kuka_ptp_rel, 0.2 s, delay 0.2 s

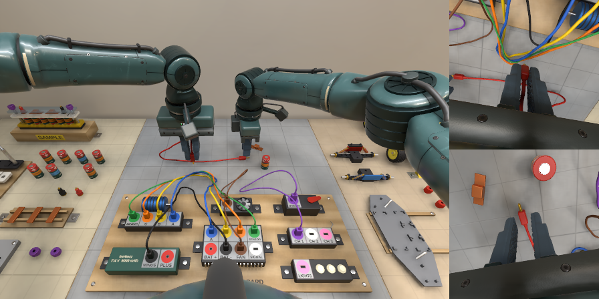R joints 91 5 -112 49 105 -75 -52, 591 -64 848, 0 -1 -100, -100 -5 0, 19. L joints 104 23 -109 89 103 -76 63, 488 77 928, 0 -1 -100, 0 100 -1, 10. Torso joints 361. Base. Head 0 43. Camera 112 0 1294, 73 0 -68, 0 -100 0

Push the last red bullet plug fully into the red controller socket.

R: PTP_REL {A1 -1.25, A2 -0.50, A3 0.05, A4 -1.26, A5 -0.52, A6 0.60, A7 -0.50}
L: PTP_REL {A1 0.00, A2 0.05, A3 0.00, A4 0.04, A5 -0.01, A6 0.02, A7 0.00}
L: GRIP(0.0)
